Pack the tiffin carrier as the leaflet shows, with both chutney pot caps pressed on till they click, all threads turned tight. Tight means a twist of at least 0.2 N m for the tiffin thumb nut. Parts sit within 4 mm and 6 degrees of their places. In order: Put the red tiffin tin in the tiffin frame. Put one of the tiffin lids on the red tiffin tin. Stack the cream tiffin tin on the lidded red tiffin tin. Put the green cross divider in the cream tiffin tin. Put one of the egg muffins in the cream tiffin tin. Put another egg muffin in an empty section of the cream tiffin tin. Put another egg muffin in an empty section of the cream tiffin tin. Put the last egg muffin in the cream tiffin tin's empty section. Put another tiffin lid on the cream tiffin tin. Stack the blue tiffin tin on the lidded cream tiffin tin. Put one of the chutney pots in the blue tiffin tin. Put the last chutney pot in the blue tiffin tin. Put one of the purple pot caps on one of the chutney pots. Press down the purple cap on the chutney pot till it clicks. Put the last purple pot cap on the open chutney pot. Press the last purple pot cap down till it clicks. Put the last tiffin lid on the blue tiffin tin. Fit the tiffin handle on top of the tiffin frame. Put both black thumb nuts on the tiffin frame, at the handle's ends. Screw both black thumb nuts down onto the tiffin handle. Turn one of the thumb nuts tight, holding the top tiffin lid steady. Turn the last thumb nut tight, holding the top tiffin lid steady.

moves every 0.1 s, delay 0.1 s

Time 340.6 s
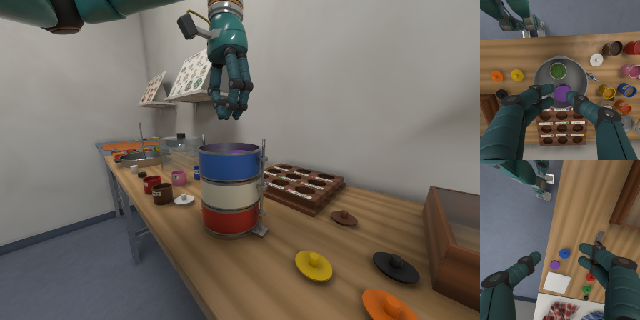C514 R596499198500600500549500587057t500462645i512537646m488536647e592449126 L495496330500600500439500579017t500518646i512484647m488483647e423452330 E546514

R528537475500496500500 L476483470500508500500
R529538475500497500500 L480486473499507500500
R529538476500497500500 L484488478499506501500
R529537476500497499500 L488492485499505501500
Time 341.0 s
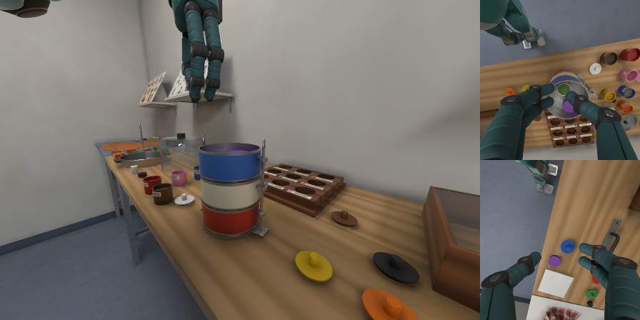C514 R609515188499600500545500589058t500462645i512537646m488537647e585449118 L485489317501600501448500586017t500518646i512484647m488483647e414449325 E546514

R529537476500497499500 L493495490
R528537476500497500500 L496497495
R528537476500496500500
R525532479500497499500 L500500500500501500500
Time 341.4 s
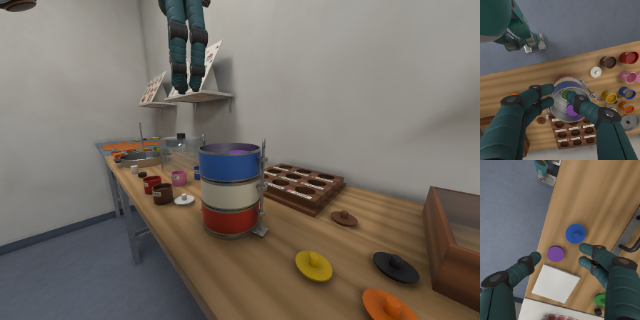C514 R622532177499600500540500592058t500462645i512537646m488537647e584449117 L482487313500600500451500587017t500518646i512484647m488483647e411447323 E546514

R521527482500498499500
R515519487500498499500 L500500500500500500500
R509513492
R505506496
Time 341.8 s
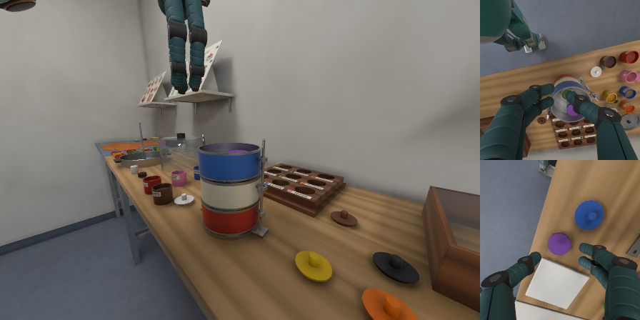C514 R630542170500600500537500593058t500462645i512537646m488537647e587452118 L482487313500600500452500588017t500518646i512484647m488483647e411447323 E546514

R502502499
hold
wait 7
L500499500
hold
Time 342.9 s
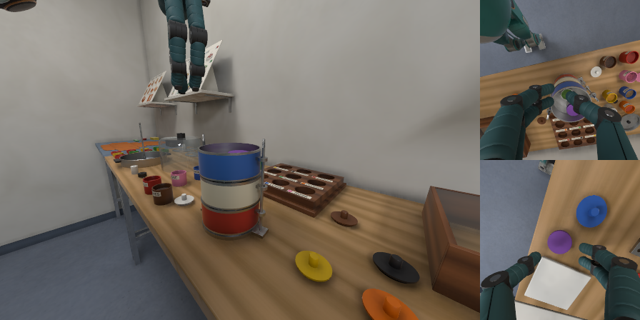C514 R631543170500600500537500593058t500462645i512537646m488537647e587453119 L482487313500600500452500588017t500518646i512484647m488483647e411447323 E546514

hold
hold
R500504500
R500508500
R501513500
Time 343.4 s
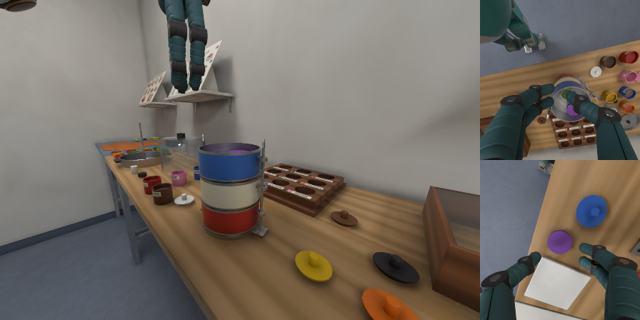C514 R631544170500600500537500593058t500462645i512537646m488537647e587453119 L482487313500600500452500588017t500518646i512484647m488483647e411447323 E546514

R501516500
R501516500
R500513499
R500509500
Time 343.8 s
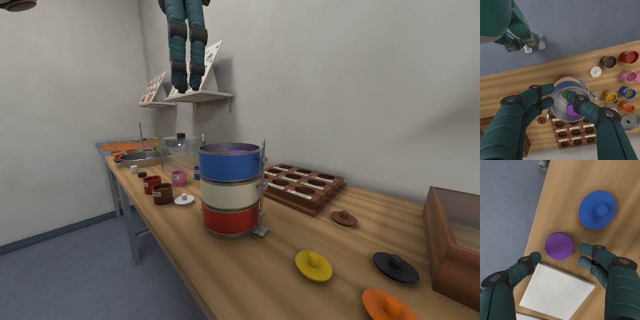C514 R631550169500600500537500593058t500462645i512537646m488537647e589456120 L482487313500600500452500588017t500518646i512484647m488483647e411447323 E546514

R500506500
R500504500
hold
hold
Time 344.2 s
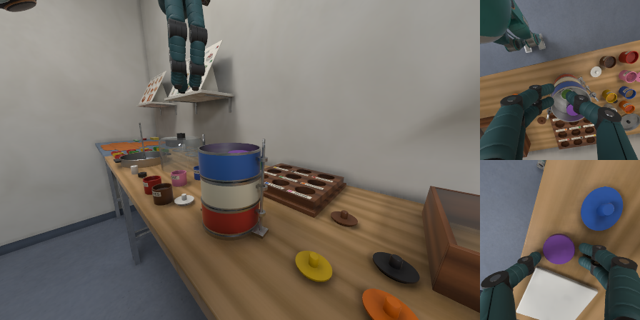C514 R632553170500600500537500593057t500462645i512537646m488536646e590457120 L482487313500600500452500588017t500518646i512484647m488483647e411447323 E546514

R500501499t500504500i500496500m500496500
R500500499t500510500i500495500m500495500
Rt500505500
Rt500505500i500495500m500495500
Rt500503500i500495500m500495500
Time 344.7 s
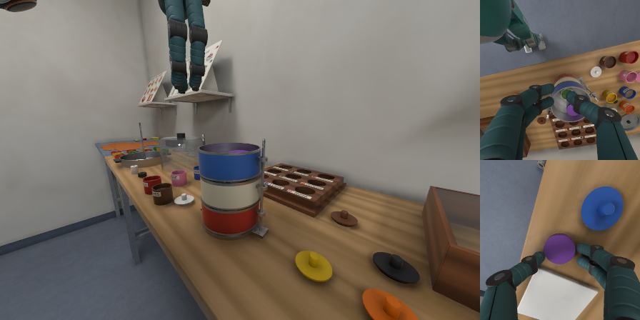C514 R631553169500600500537500593047t500469645i512533646m488533646e590457120 L482487313500600500452500588017t500518646i512484647m488483647e411447323 E546514

Ri500495500m500495500
Rt500501500i500499500m500500501
Rt500503500i500498500m500500499
Rt500503499
Rt500504499i500496499m500499499
Rm500499500
hold
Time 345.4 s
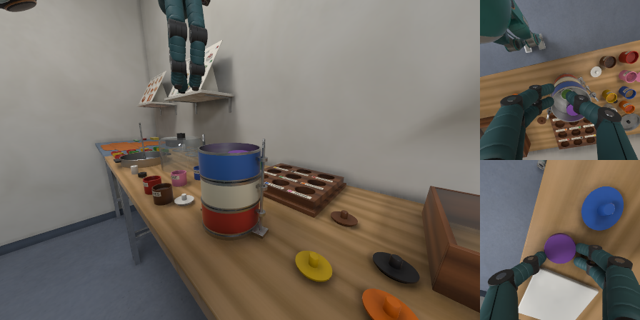C514 R631553169500600500537500593042t500471645i512531647m488529646e590457120 L482487313500600500452500588017t500518646i512484647m488483647e411447323 E546514

hold
R500496500
R499490501
R498484503500499500500
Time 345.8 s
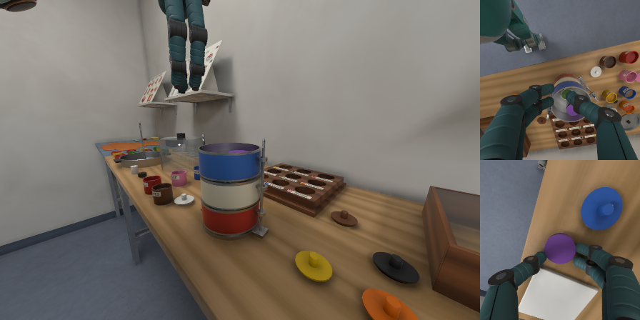C514 R631552169500600500537500593042t500471645i512531646m488528646e590456120 L482487313500600500452500588017t500518646i512484647m488483647e411447323 E546514

R495481507500497500500
R488480516500494500500
R482481525500491500500
R476482533500489501500
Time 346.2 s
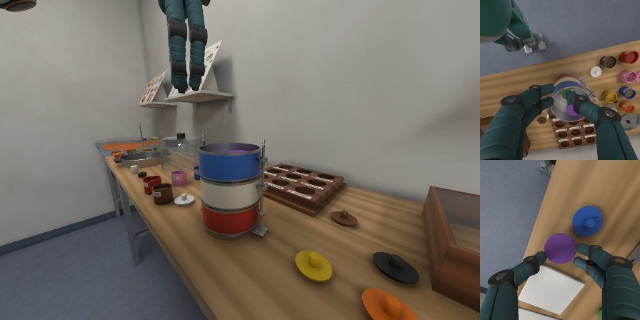C514 R627543174500600500531500595042t500471645i512531646m488528646e588454119 L482487313500600500452500588017t500518646i512484647m488483647e411447323 E546514

R473482538500488501500
R471483539500488500500
R470484540501489500500
R471484540501489500500e516506519
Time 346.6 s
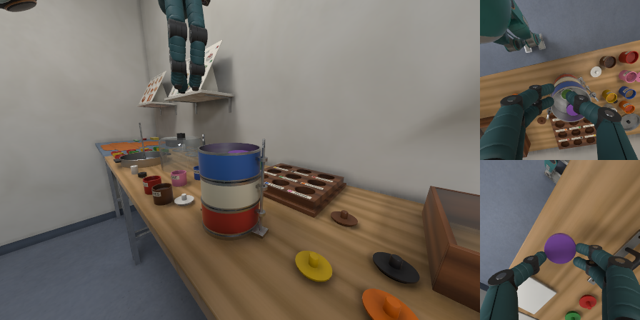C514 R615536191501600500513500599042t500471645i512531646m488528646e591455123 L482487313500600500452500588017t500518646i512484647m488483647e411447323 E546514

R471485539500489501500e518507525
R471485540500490501500e519508528
R470486540500490501500
R470485540500490500500
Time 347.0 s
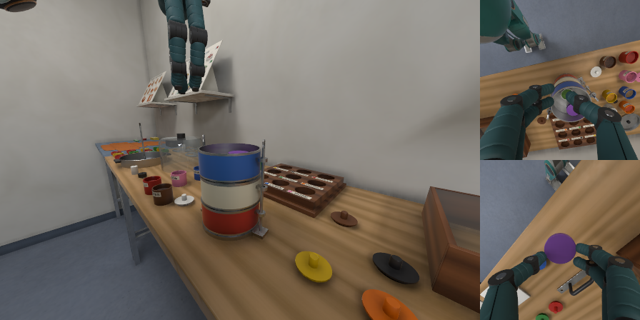C514 R602529208500600500497500600042t500471645i512531646m488528646e599459133 L482487313500600500452500588017t500518646i512484647m488483647e411448323 E546514

R471486539500490500500
R471486539500490500500
R471486540500490500500
R471486540500490500500e510501549
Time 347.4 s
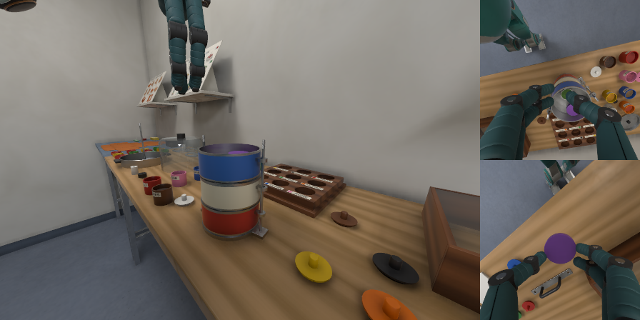C514 R589523226500600500482500598042t500471645i512531646m488528646e606463151 L482487313500600500452500588017t500518646i512484647m488483647e411447323 E546514

R470485540501491501500e505498551
R470485540501491501500e502498552
R471485540501490500500e497497553
R471487539500490500500e493496553
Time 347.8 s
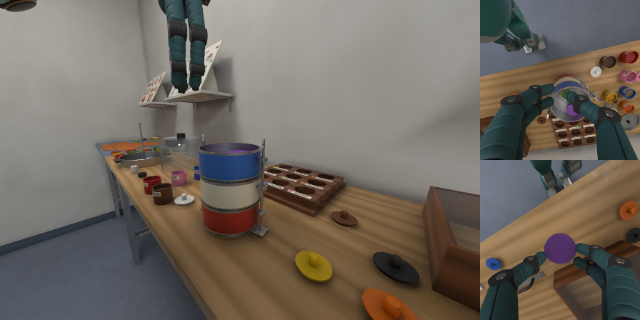C514 R576516243500600500468500595042t500471645i512531646m488528646e609462173 L482486313500600500452500588017t500518646i512484647m488483647e411447323 E546514

R470485540500490500500
R470487540500490500500
R471486540501490500500
R471486539501491500500
